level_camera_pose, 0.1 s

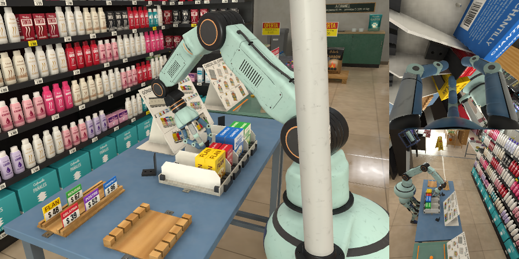R 15 461 1088, 52 82 -25, 73 -58 -36, 35, tips 0 -21 143, 25 10 146, -26 10 146. Base. Camera 565, -1 35 94, 100 3 0
R504615522552582475573442464035t500500500i500500500m500500500 B500500500

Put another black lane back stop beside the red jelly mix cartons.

R504616522552581475573442463020i488498497m512498497
